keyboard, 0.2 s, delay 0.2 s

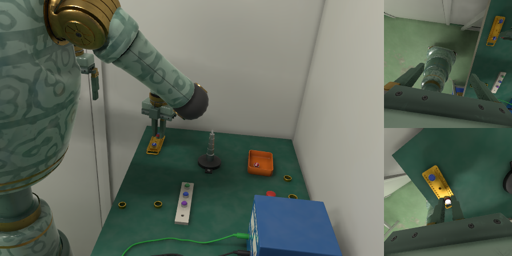R -82 614 1068, -2 100 0, 93 2 -37, 16. L -323 436 979, 0 100 0, 98 0 -20, 110. Base. Camera 673, 3 48 88, 100 -6 0

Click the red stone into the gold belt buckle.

R> a1 f1 w4 x16
